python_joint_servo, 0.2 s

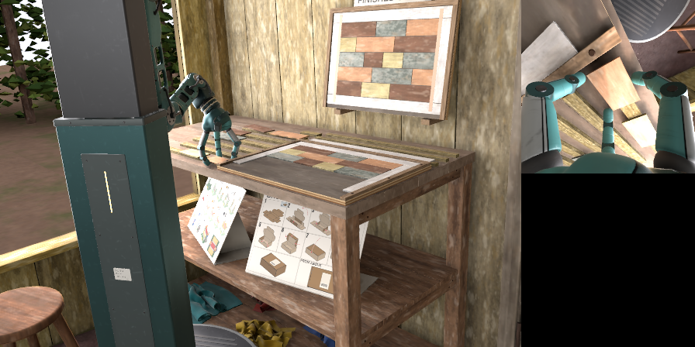R joints -1 -4 111 -42 -106 -96, 346 -65 18, 0 0 -100, 8 100 0, 78, tips 0 -47 152, 41 24 153, -41 24 153. Torso joints 716. Base. Camera -1157 -704 452, 91 30 -29, 30 -95 -8
arm.servo_j([-0.019, -0.072, 1.932, -0.727, -1.853, -1.682])
arm.gripper.move(0.078)
arm.move_thumb(0.000, -0.047, 0.152)
arm.move_index(0.041, 0.024, 0.153)
arm.move_middle(-0.041, 0.024, 0.153)
torso.move(0.716)
base.move(0.000, 0.000, 0.000)

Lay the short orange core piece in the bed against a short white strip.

arm.servo_j([-0.017, -0.072, 1.933, -0.726, -1.853, -1.682])
arm.gripper.move(0.065)
arm.move_thumb(0.000, -0.044, 0.151)
arm.move_index(0.037, 0.022, 0.152)
arm.move_middle(-0.037, 0.022, 0.152)
